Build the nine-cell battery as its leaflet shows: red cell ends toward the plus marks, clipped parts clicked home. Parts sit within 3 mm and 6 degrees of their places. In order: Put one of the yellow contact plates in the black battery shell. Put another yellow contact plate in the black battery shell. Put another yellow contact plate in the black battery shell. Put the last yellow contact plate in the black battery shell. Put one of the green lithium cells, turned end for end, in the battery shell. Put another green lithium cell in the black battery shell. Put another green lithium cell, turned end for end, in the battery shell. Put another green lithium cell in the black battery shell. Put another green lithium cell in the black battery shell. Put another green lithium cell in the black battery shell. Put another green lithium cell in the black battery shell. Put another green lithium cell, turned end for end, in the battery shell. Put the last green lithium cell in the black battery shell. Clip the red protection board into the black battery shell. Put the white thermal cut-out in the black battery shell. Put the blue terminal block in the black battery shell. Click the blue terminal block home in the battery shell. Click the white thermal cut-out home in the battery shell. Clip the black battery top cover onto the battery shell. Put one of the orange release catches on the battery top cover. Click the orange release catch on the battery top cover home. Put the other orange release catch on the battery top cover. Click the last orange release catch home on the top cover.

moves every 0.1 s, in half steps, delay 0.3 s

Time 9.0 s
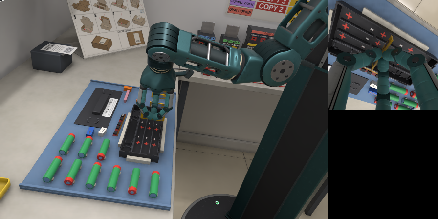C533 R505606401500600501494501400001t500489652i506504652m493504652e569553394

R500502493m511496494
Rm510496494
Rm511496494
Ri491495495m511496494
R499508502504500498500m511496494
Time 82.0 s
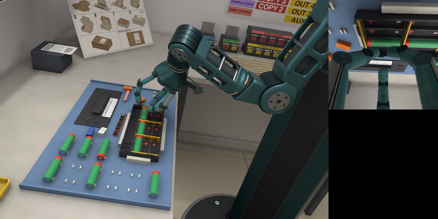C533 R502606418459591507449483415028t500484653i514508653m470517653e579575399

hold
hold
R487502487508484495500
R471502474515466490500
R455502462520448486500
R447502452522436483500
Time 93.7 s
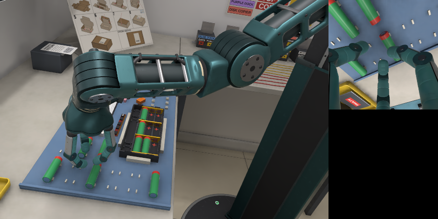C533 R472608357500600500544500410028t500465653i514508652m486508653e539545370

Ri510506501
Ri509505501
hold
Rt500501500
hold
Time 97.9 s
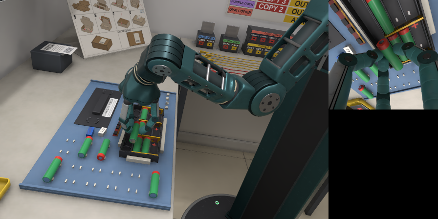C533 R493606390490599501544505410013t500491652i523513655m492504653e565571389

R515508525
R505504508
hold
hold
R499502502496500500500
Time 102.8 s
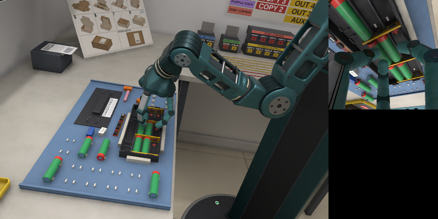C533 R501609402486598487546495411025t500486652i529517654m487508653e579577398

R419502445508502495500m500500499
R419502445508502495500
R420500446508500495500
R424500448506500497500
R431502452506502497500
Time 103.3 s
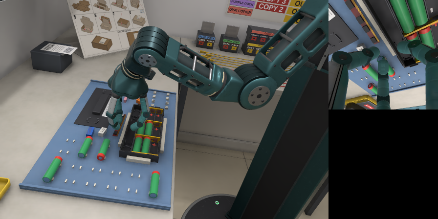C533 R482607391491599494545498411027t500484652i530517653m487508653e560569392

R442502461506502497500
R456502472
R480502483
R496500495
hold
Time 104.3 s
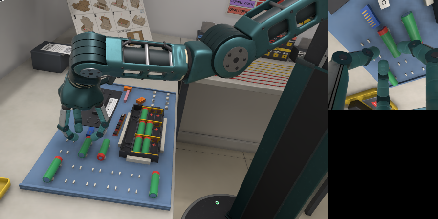C533 R462607377495600500544502410027t500484652i530517653m487508652e536546380

R503526499
R501530498502498501500
R500528500
R500522500
R500512500
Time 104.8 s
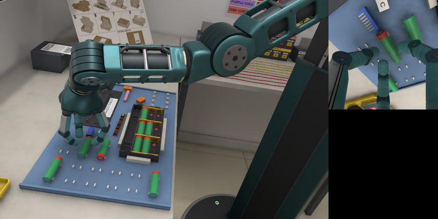C533 R462612377495600501544502410027t500484652i530517653m487508652e535545380

hold
Ri501501499
hold
Rt500507500i491495500m506496500
Ri494496501
Ri493496501
Ri492495500
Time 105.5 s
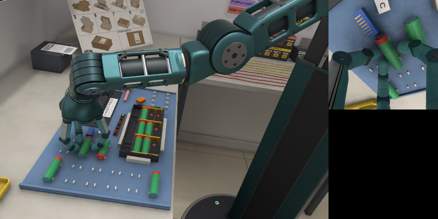C533 R462616377495600501545503411027t500484652i530517652m487508652e534544379

Rt500501500
Rt500502500i492495500m502499500
Rt500503500i490495499
Rt500504500i491495498m503498499
Rt500504499m504498498
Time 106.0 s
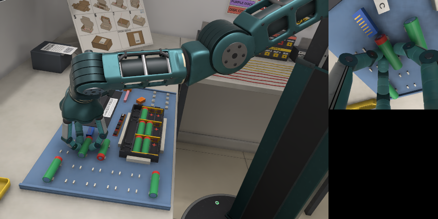C533 R462616377495600501545503411014t500491652i523514654m492505653e534544379

Rt500504498m505497498
Rt500504496m505497497
hold
hold
R498480499
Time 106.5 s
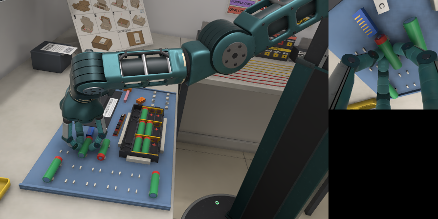C533 R462616377495600501545503411012t500492653i523513656m493504653e534544379

R501458503t500499501m500500499
R518456520t500499502
R538466541499500502500t500499502
R557478557500500504500t500500502
R566490569t500501500m502499500
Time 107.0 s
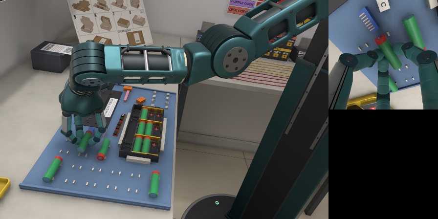C533 R462610378495600501545503411013t500491652i523513656m492504652e536546380

R572498575501500503500t500502499m503498500
R572502578501500503500
R572502575502500504500
R570500574502500504500
R568498573501500503500
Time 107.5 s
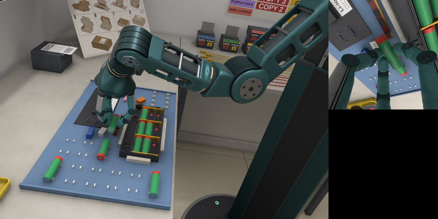C533 R479606395491600501545505411013t500491654i523513656m492505653e553564389

R566500569501500503500
R554504558501500503500
R542510543
R524508526
R508504510
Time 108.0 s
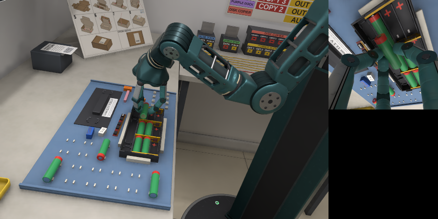C533 R498606414487599501545507411013t500491654i523513656m492504653e573575398

hold
hold
R499506497499498502500
R501510498
R503512499500498500500
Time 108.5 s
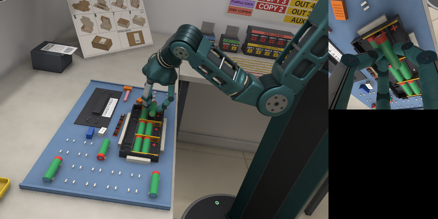C533 R503607419487599502545507411013t500491654i523513656m492504653e579577400

R500510500500498500500
R498510499
R500508500
hold
hold
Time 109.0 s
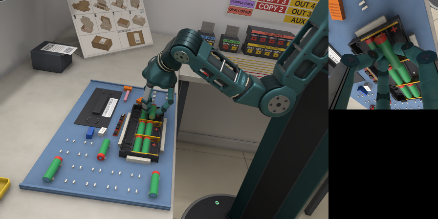C533 R503610418486599501546507412013t500491654i523513656m492504653e580577400

hold
Rt500492499i509505500m494504500
hold
Rt500492499
R500500500t500495500i505503499m496503500
Rt500499500i501500498m499501499
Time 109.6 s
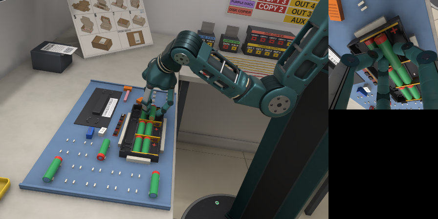C533 R503611418486599501546507412014t500490653i523514656m492505653e581578400

Rt500501501i501500498
Rt500502500i499499497m501500500
Ri499500499
hold
hold
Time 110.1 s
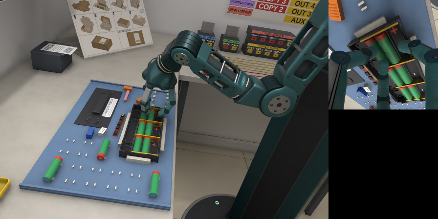C533 R503611418486599501546507412030t500482653i531518654m486508653e581578400

R493484489500494500500
R480470474503486499500
R462476450504476498500
R448492430505468496500
R439500418505462496500
R437502414504460498500
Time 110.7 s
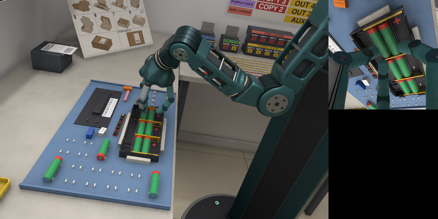C533 R500607415486599501553508415028t500484653i530517653m486508653e579577400

R437502414502460497500
R438502412502460497500
R438502412504460498500
R437502414503460499500
R437502414501460498500
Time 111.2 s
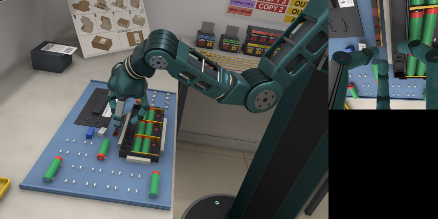C533 R482607392491600501580508440028t500484653i530517653m486508653e565572393

R439502415501462498500
R439500418501462498500
R444500422501464498500
R452500436501470498500
R463502453500478500500
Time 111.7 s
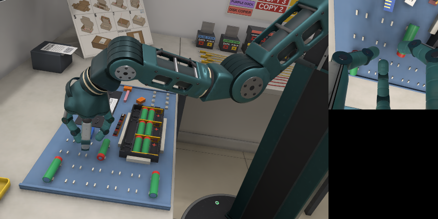C533 R465608369494600501596506474028t500484653i530517653m486508653e550561384

R482500475497488501500
R495500492
hold
hold
Rt500489500i491495500m498501500
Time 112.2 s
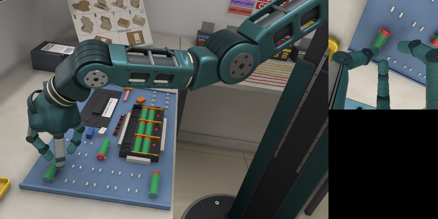C533 R455608356496600501600504494028t500484653i530517653m486508653e538547377

Rt500490499i493496501
Rt500490499i493496500
Rt500489500i492495500
Ri492495499
hold
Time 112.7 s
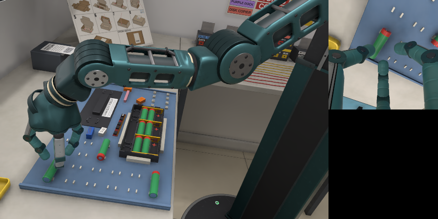C533 R455608356495600500600505494030t500475652i524514653m485509653e538547377

hold
hold
hold
R500508500
R500518500
R500526500
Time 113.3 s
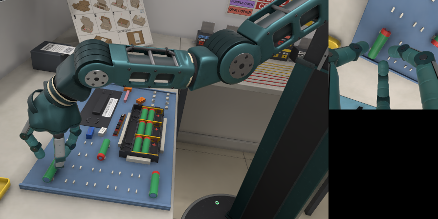C533 R455608356495600500600505494030t500466652i516509653m485509653e538547377

R500530500502500501500
R500528500
R501522498500500500500
R503512499
hold
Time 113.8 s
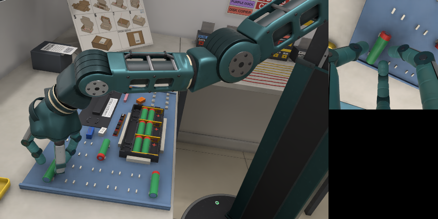C533 R455613356495600501600505494030t500465653i515509653m485509653e537546377

R500500500
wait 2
Rt500510500i494496500m507496500
Rt500512501
Rt500512500i494496500m507496499
Rt500512499i495497500
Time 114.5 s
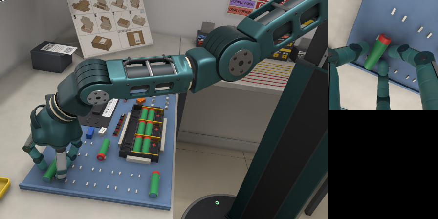C533 R455616356495600501600505494030t500465653i515509653m485509653e537546376

Rt500515497m503498499
Rt500517496i496498499m504497499
Rt500520493i494497498m507496498
Rt500523489i492495496m509495496
Ri490494494m510494494
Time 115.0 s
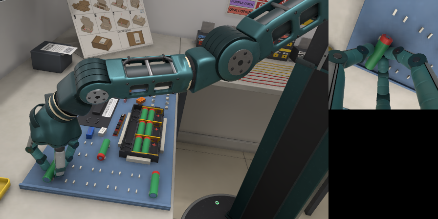C533 R455616356494600500600506494014t500475655i509505654m491505653e537546376

Rm511494493
Rt500522489
hold
R504500500
R504478500
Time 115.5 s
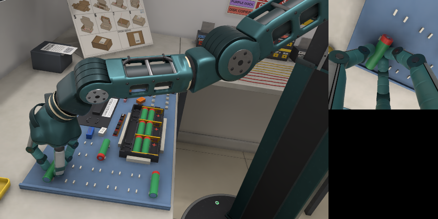C533 R455616356494600500600506494012t500477655i509505654m491505654e537546376

R508458502
R531456514502500497500
R560466528503500495500
R581482541506500494500
R593494548506500494500
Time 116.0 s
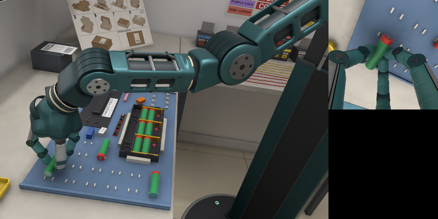C533 R456610357495600501600505494012t500477654i509505653m491505653e538548377

R597500548505500491500
R595502547505500491500
R594502549507500492500
R594502549507502492500
R591502547505502491500
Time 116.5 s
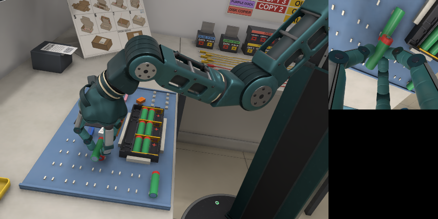C533 R480606367500600504600500494012t500477654i509505653m491505653e556565384

R587502545505500491500
R574502537504500493500
R555502528504500493500
R530502516
hold
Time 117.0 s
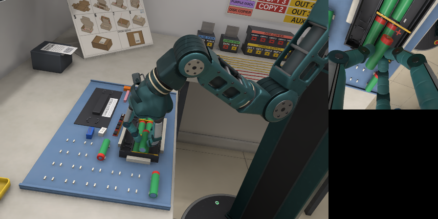C533 R505607379505599509600495494012t500477654i509505653m491505653e575575391

hold
hold
R500506500
R500510500499500502500
R500512500
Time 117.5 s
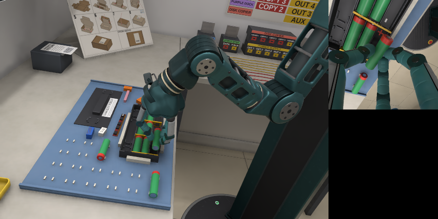C533 R511607382508599510600493494012t500477654i509505653m491505653e581577393

R500510500
R498508499
R498508499
hold
R501500498
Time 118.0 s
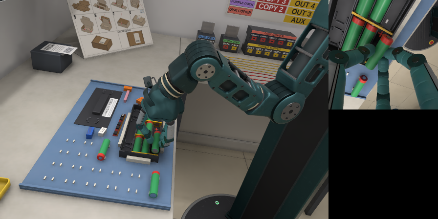C533 R511609382507599510600493494012t500477654i509505653m491505653e582578393

R499500497t500506497i497498498
R499500497t500510495i496498497m508495495
Rt500513493i494497496m506496497
Rt500518491i493496495m504497497
Rt500502496i500500498m494504500
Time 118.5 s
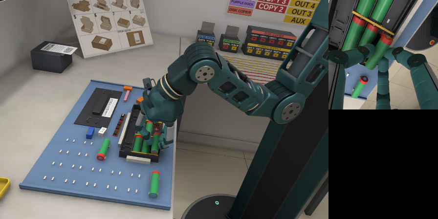C533 R511610381507599510600493494013t500475654i509505653m492505653e582578393

Rt500493497i504502499
Rt500493497i506504500m494504500
Rt500489498i508505501m493504499
Rt500489501i504502501m498501500
Rt500495503i501500501m500500501
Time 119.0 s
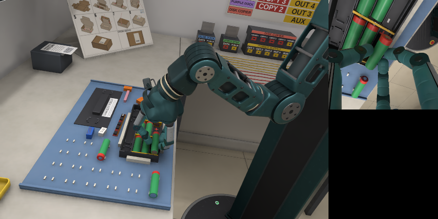C533 R511610381507599510600493494019t500472651i510506651m488507652e582578393

Rt500500503m502499501
Rt500503501i498499500
hold
hold
R496490491491508499500
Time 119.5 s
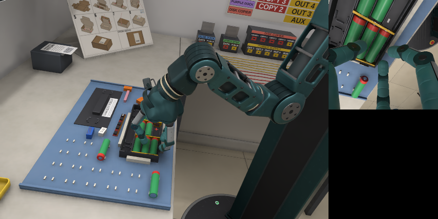C533 R511610381507599510600493494031t500463653i515509653m485509653e582578393

R493482477483518497500
R487484460473530495500
R483494446464540495500
R479494441457548493500
R476492442457550491500
R471488443458550489500
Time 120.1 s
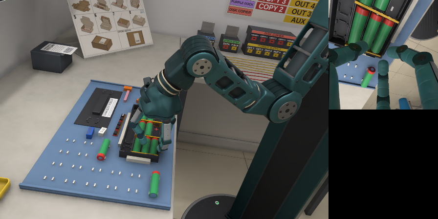C533 R510608378509600500599491485028t500464652i514508653m486508653e578577392

R469484447460552488500
R466482452463554485500
R461480456463554485500
R460480462464554483500
R458478468465554481500
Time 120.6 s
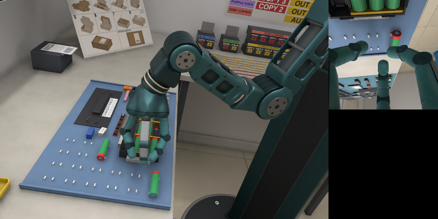C533 R502605361506591458582472450028t500464652i514508653m486508653e571574391

R454478475467556481500
R451480480468556479500
R453482486471556478500
R451482492472556476500
R452486499473556475500
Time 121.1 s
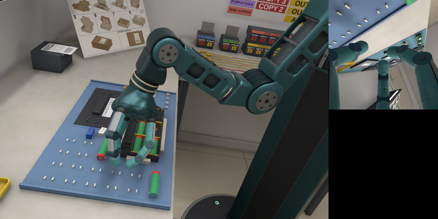C533 R489599349486569429538438432028t500464652i514508653m486508653e564571391

R453490505476558474500
R454492510479558473500
R457496514479556473500
R460500520480556472500
R464506525482558468500
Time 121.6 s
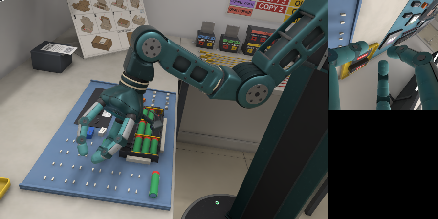C533 R475594348460556427487418444028t500464652i514508653m486508653e558568391

R468508527483558466500
R474512529484556468500
R479514532487556467500
R485518533488554465500
R491518534489554463500
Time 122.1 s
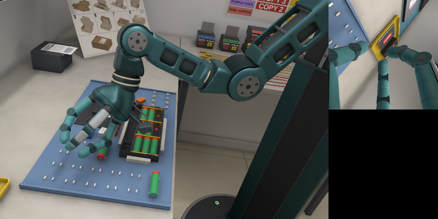C533 R465594353441556442446419476028t500464652i514508653m486508653e552564392

R497520536491556460500
R505520535494554459500
R512522535494554459500
R517520534497552459500
R525518533498552457500
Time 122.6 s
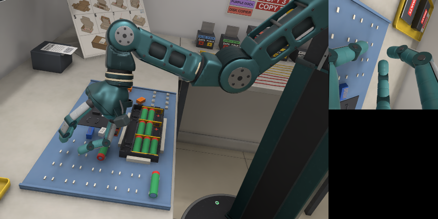C533 R461600364439573470421445526028t500464652i514508653m486508653e547560393

R529516529498550457500
R536514526500548456500
R540508523501548454500
R542506520502544457500
R537504515504534463500
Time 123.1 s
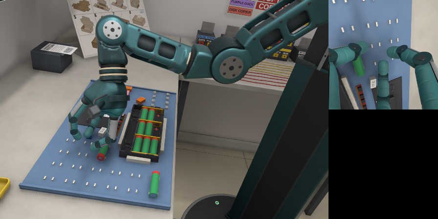C533 R467606373463593491429478567028t500464652i514508653m486508653e541555395

R531502511503526472500
R518500506502514485500
R506500501501504494500
hold
hold
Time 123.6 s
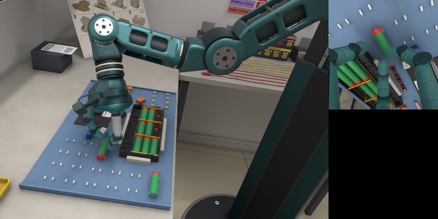C533 R479608378498600500454499589028t500464652i514508653m486508653e538552397

Rt500511500i507504499m499501499
Rt500510502i506504499m499501500
Rt500511501i506504499
Rt500510499i509505500
Rt500508499i509505501
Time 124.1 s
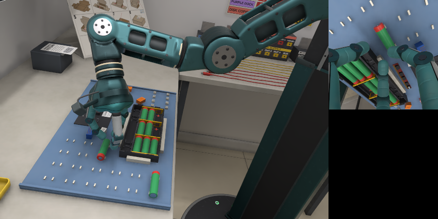C533 R480608378500600500455500589027t500470653i516509652m486508652e537551397

Ri510506501
hold
hold
Ri501501500
hold
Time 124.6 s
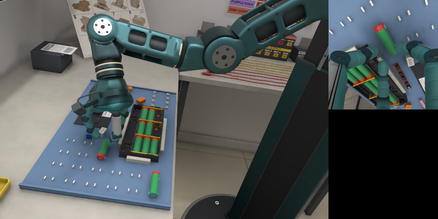C533 R479608378500600500455500589029t500482653i528516652m485509653e537551397

hold
R500510500
R500520500
R500528500
R500530500
R500528500499500502500
R500522500
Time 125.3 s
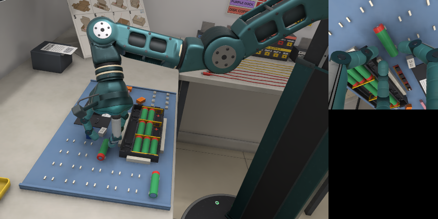C533 R480610378500600500455500589030t500482653i530518652m485509653e537551397

hold
R500502500
hold
hold
Rt500509500i493496501m503498500
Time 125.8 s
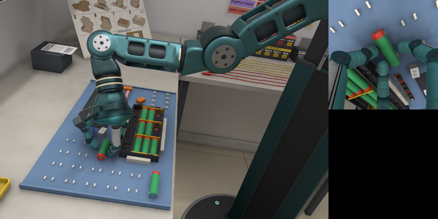C533 R479616378500600500455500589030t500482653i530518652m485509653e537551397

Rm506496500
Ri493496501
Ri491495499
Ri491495499
Rt500502499i490494498
Rt500503499i490494498m501499500
Rt500504498m503499500
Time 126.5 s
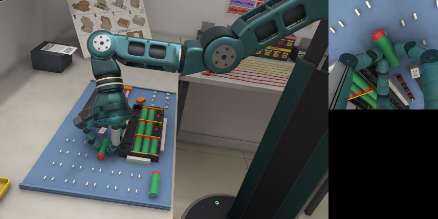C533 R479616378500600500455500589016t500491653i524514654m490505653e537551397

Rt500505498
hold
Rt500505497
hold
R501498498
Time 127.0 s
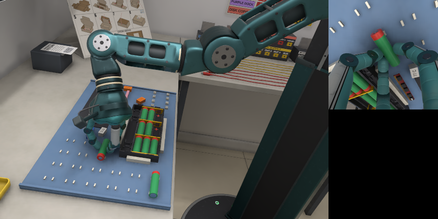C533 R479616378500600500455500589013t500491653i523513655m491505653e537551397

R501474498
R497448501501498503500
R479452508501486517500
R461474514501472533500
R453488516502462543500
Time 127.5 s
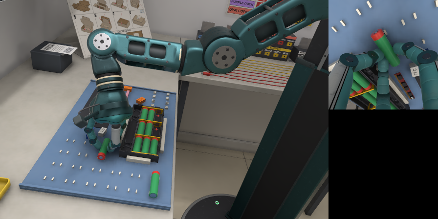C533 R480614378500600500455500589013t500492652i523513655m492505654e538551397

R450490517503458546500
R454488515506454545500
R461486512510452543500
R466482510512452542500
R473482510513452540500
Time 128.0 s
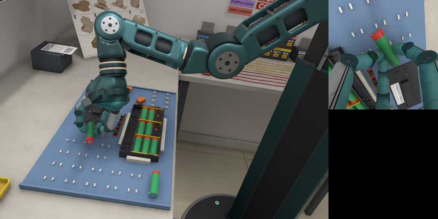C533 R469606382470595498436481574013t500492652i523513655m492505654e541555398

R479482508517450538500
R487482506518448536500
R494482506520446533500
R501484505522446529500
R507486504525446529500
